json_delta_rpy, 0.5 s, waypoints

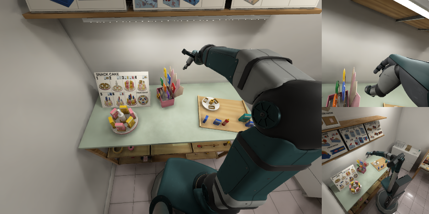R 636 245 396, 21 44 -87, 98 -12 18, 28, tips 15 17 124, 15 77 126, 6 43 74. Base. Head 19 54. Camera 10 197 774, 56 19 -80, 33 -95 0

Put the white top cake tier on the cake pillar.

{"arm": {"position": {"x": 62.6, "y": -176.9, "z": -52.9}, "rotation": {"roll": 18.5, "pitch": 2.8, "yaw": -28.6}, "thumb": {"thumb_x": 0.1, "thumb_y": 0.0, "thumb_z": 0.0}, "index": {"index_x": 0.1, "index_y": -0.2, "index_z": 0.0}, "middle": {"middle_x": 0.0, "middle_y": 0.0, "middle_z": -0.3}}, "base": {"forward": 0.1, "left": 0.0, "turn_left": 0.0}, "head": {"pan": -0.1, "tilt": 0.0}}
